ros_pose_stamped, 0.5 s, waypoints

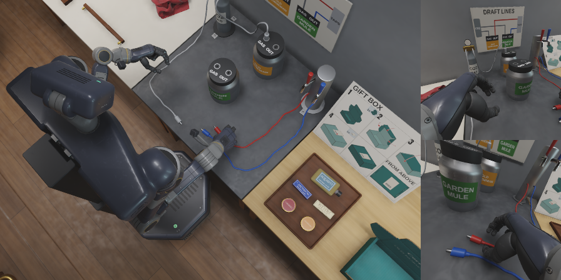R 362 -147 48, 12 35 -93, 99 -12 9, 31, tips 15 24 124, 24 70 125, 6 70 125, -10 40 67, -22 39 60. L 371 192 192, 22 -57 -79, -97 0 -26, 31, tips 15 -24 125, 24 -70 125, 6 -70 125, -10 -40 66, -22 -39 59. Base. Camera 89 -535 1556, 14 26 -96, 71 -70 -8
right_pose: {position: {x: 0.3620, y: -0.1465, z: 0.0478}, orientation: {x: -0.730, y: -0.657, z: -0.166, w: 0.089}}
right_gripper: {position: 0.0312}
right_thumb: {thumb_x: 0.0151, thumb_y: 0.0237, thumb_z: 0.1240}
right_index: {index_x: 0.0235, index_y: 0.0698, index_z: 0.1252}
right_middle: {middle_x: 0.0064, middle_y: 0.0701, middle_z: 0.1249}
right_ring: {ring_x: -0.0101, ring_y: 0.0402, ring_z: 0.0666}
right_little: {little_x: -0.0215, little_y: 0.0392, little_z: 0.0600}
left_pose: {position: {x: 0.3713, y: 0.1917, z: 0.1919}, orientation: {x: 0.642, y: -0.695, z: 0.300, w: 0.121}}
left_gripper: {position: 0.0311}
left_thumb: {thumb_x: 0.0149, thumb_y: -0.0237, thumb_z: 0.1245}
left_index: {index_x: 0.0237, index_y: -0.0697, index_z: 0.1253}
left_middle: {middle_x: 0.0064, middle_y: -0.0699, middle_z: 0.1253}
left_ring: {ring_x: -0.0103, ring_y: -0.0405, ring_z: 0.0656}
left_little: {little_x: -0.0218, little_y: -0.0392, little_z: 0.0593}
base: {forward: 0.0000, left: 0.0000, turn_left: 0.000}

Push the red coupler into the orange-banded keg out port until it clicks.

right_pose: {position: {x: 0.3672, y: -0.1267, z: 0.0143}, orientation: {x: -0.730, y: -0.657, z: -0.162, w: 0.091}}
right_gripper: {position: 0.0218}
right_thumb: {thumb_x: 0.0151, thumb_y: 0.0283, thumb_z: 0.1240}
right_index: {index_x: 0.0236, index_y: 0.0631, index_z: 0.1253}
right_middle: {middle_x: 0.0064, middle_y: 0.0648, middle_z: 0.1249}
right_ring: {ring_x: -0.0102, ring_y: 0.0397, ring_z: 0.0657}
right_little: {little_x: -0.0213, little_y: 0.0392, little_z: 0.0601}
left_pose: {position: {x: 0.3713, y: 0.1917, z: 0.1918}, orientation: {x: 0.642, y: -0.695, z: 0.300, w: 0.121}}
left_gripper: {position: 0.0310}
left_thumb: {thumb_x: 0.0152, thumb_y: -0.0245, thumb_z: 0.1245}
left_index: {index_x: 0.0236, index_y: -0.0695, index_z: 0.1250}
left_middle: {middle_x: 0.0064, middle_y: -0.0701, middle_z: 0.1253}
left_ring: {ring_x: -0.0103, ring_y: -0.0410, ring_z: 0.0661}
left_little: {little_x: -0.0214, little_y: -0.0391, little_z: 0.0592}
base: {forward: 0.0000, left: -0.0001, turn_left: 0.000}
